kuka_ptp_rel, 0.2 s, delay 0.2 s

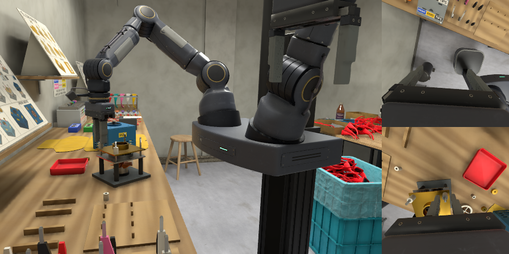R joints 17 43 25 99 -48 53 18, 485 -201 133, 0 0 -100, 31 -95 0, 27. L joints 4 -6 -25 102 -21 74 -24, 299 439 343, 0 0 -100, 0 -100 0, 110. Torso joints 583. Base. Camera 654 744 337, -46 -87 -17, -88 47 2

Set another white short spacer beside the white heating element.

R: PTP_REL {A1 0.02, A2 0.28, A3 -0.18, A4 -0.03, A5 -0.20, A6 -0.28, A7 0.07}
